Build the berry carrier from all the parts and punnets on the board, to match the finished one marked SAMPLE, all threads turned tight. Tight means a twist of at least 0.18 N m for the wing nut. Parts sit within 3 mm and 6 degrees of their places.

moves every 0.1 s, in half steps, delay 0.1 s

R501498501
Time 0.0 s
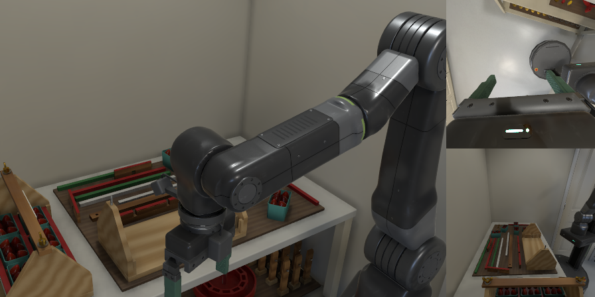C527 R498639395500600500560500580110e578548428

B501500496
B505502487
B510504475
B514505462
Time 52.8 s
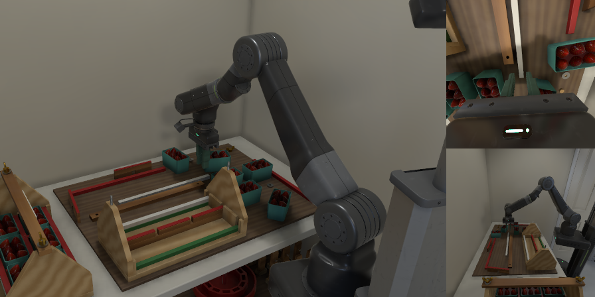C527 R495697598500600500444500583024e528582532

R503540497
R501530499
R501524499
R503512500
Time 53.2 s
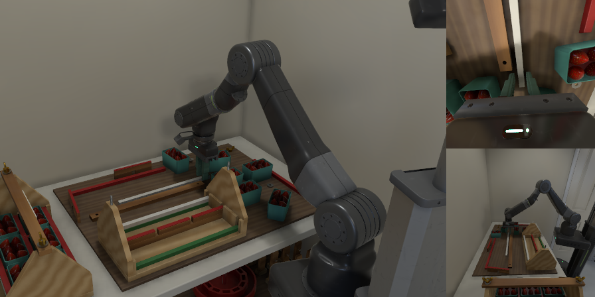C527 R495707598500600500444500583024e525587535

hold
hold
R501498499500500500483
hold
hold
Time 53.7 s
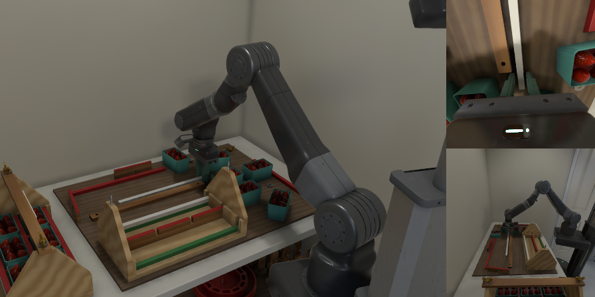C527 R495708599500600500444500583024e525588535

hold
hold
hold
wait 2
R501474499
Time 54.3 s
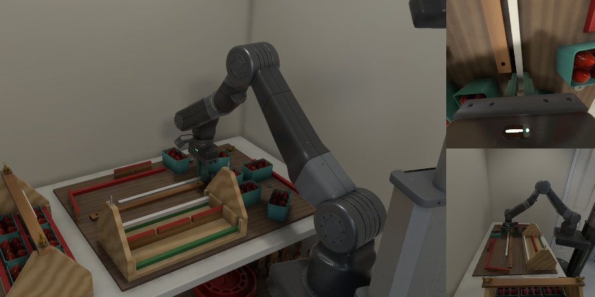C527 R495708599500600500444500583012e525588535

R501450499
R501440499
R503440497
R503438492
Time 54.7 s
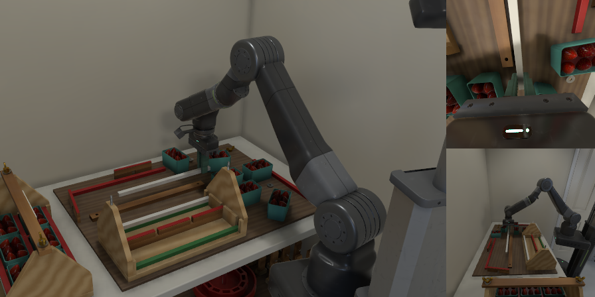C527 R495699598500600500444500583012e527584533

R507438478497500500500
R511434455494500497500
R516430434493500495500
R519430423493500495500
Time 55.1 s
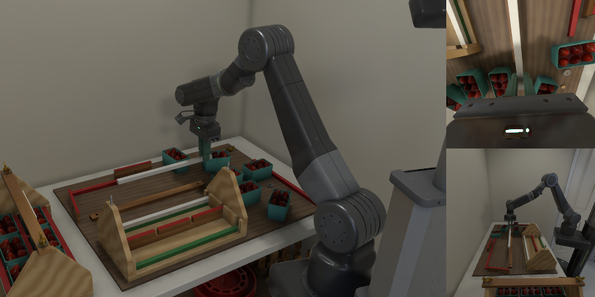C527 R497684592501600498444502583012e531575526

R521434416493500495500
R521438413493500495500
R523440412492500497500
R524444411492500497500
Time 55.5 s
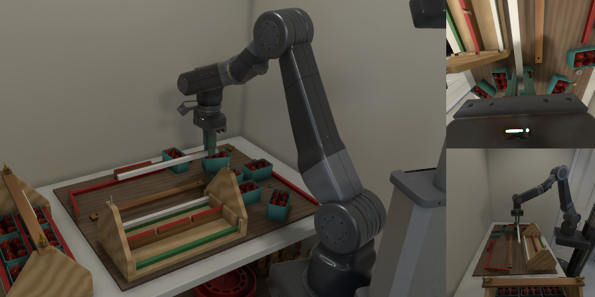C527 R501670573505600494444508582012e538563512

R524448408493500495500
R525452405493500495500
R525456402493500495500
R526464401493500495500
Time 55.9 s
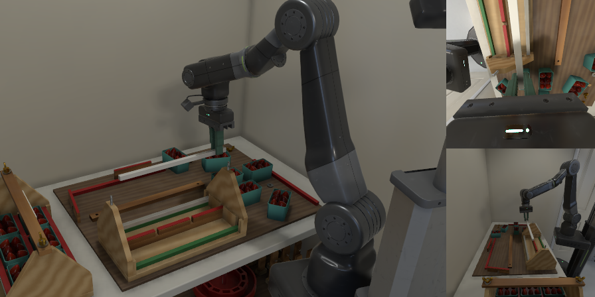C527 R506659553508599489444513582012e547553497

R528474399492500497500
R529494404492500497500
R529514409493500495500
R523544430493500495500
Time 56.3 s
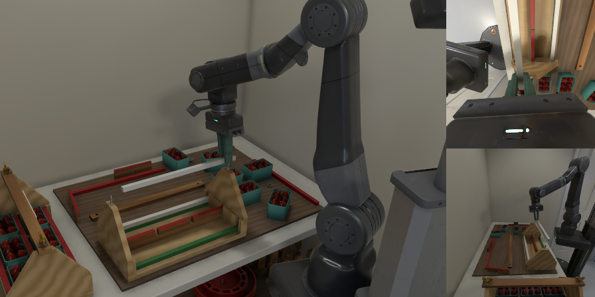C527 R512656532511598485445519581012e557548484

R519568456493500495500
R516586472
R514590479497500500500
R512574484
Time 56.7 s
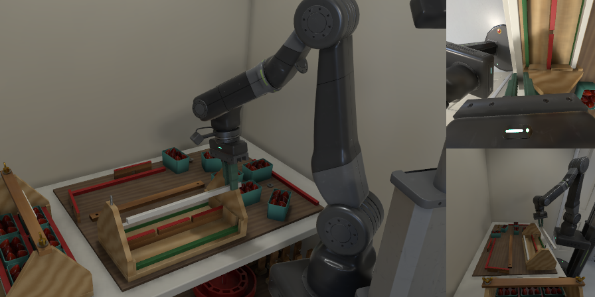C527 R516672522514597481445524580012e554549484

R509550489
R505524493
R503506497
hold
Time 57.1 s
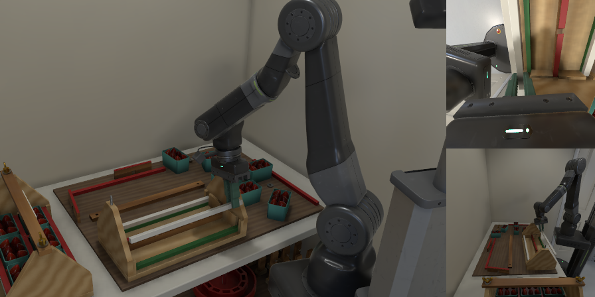C527 R518682520514597480445524580012e547551488

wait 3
R501500501
hold
R500500500
hold
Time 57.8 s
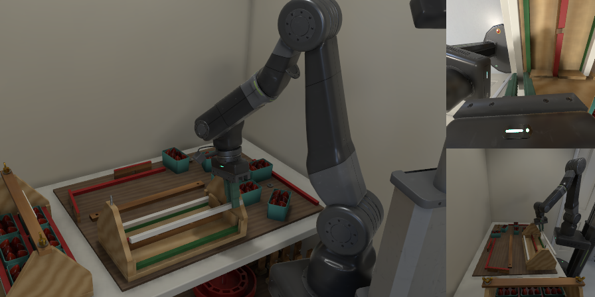C527 R518682520513597480445524580012e547551488

hold
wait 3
R501524501
R501550501
R500556500
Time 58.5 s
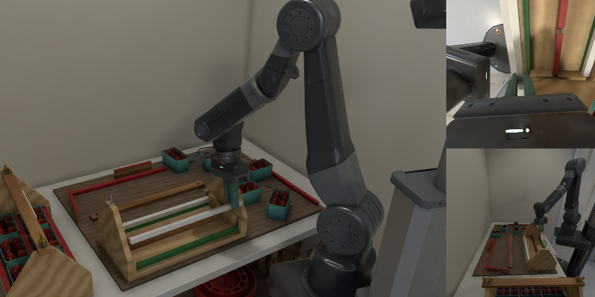C527 R518684520513597480445524580012e545552490

R500546500499502501500
R498528504
R497510508501500501500
R497506506512500508500
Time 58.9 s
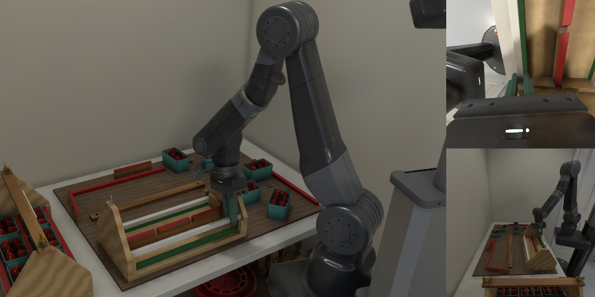C527 R517694521513597479446525580012e537557495

R500508500522502515500
R500510500527500518500
R500514500525500515500
R500522500514500509500
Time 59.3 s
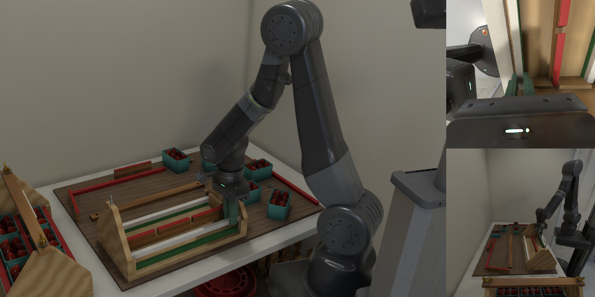C527 R517696522504600493444508583012e539555492

R501530499504500504500
R503522500
hold
hold
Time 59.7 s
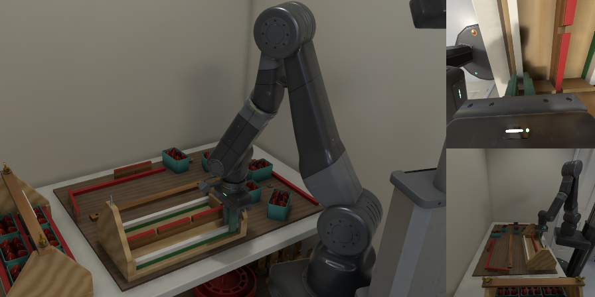C527 R517701522500600499444501583012e536556492

hold
R501502499500500500510
R501502499500500500509
hold
hold
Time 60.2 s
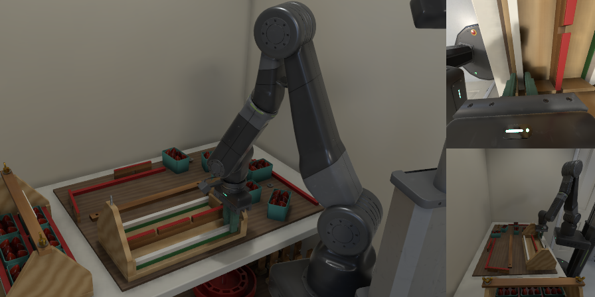C527 R517701522500600500444500583022e535557492

hold
hold
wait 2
R501474501
R501446501
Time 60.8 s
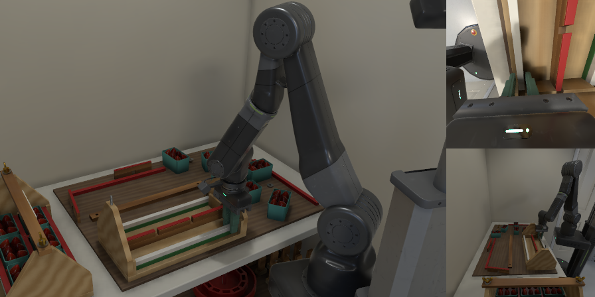C527 R517701521500600500444500583021e535557492

R503422500
R503410500500502500503
R503408500500516500500
R507416505500528500500
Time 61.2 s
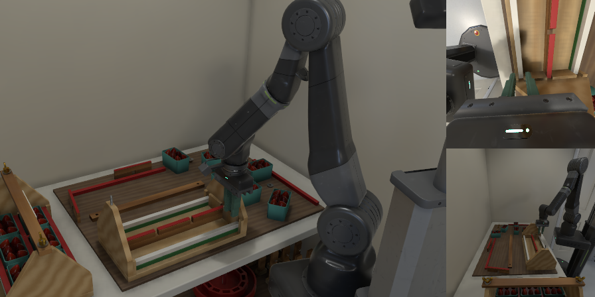C527 R517685522500600500444500583021e550549484

R520432519499534499500
R537448534499536499500
R549468548500536500500
R555486555500536500500
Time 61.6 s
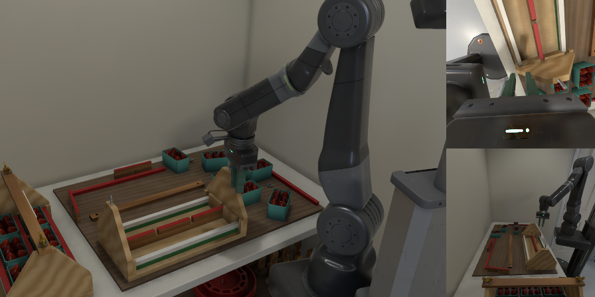C527 R521670526500600499466500594021e564546477

R558502558500536500500
R560510557501536499500
R558516555501534499500
R557520557501534499500
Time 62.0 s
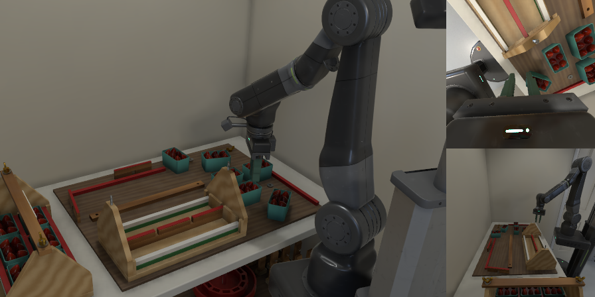C527 R533669538499600499493501600024e566546481

R557524557500536497500
R558526555500536497500
R555528555501536499500
R555530555501536499500
